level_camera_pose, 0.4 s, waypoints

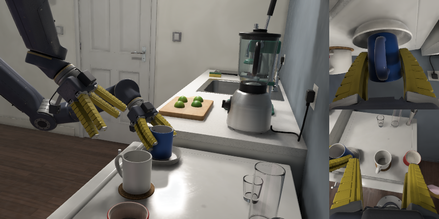R -124 248 712, 71 69 -11, -22 7 -97, 110. L 10 377 908, 59 59 -55, 68 0 73, 74. Camera 438, 1 28 96, 100 -4 0
R469562428571569489478507403110 L503594477559559445568500573074

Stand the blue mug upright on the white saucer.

L502596477559559445568500573107
